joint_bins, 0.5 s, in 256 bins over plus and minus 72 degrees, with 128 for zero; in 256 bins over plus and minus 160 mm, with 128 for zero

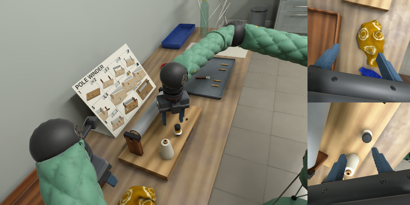R joints 94 3 -83 102 -90 95 133, 594 275 148, 9 3 -100, -56 -82 -8, 56. L joints 139 95 -111 113 106 -102 -52, 546 621 258, 18 -22 -96, -96 -26 -12, 82. Torso joints 523. Base. Camera 182 702 732, 59 -50 -63, -72 -68 -13

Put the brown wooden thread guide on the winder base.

126 154 127 148 116 120 92 111 128 128 128 128 128 128 128 190 128 128 128 128
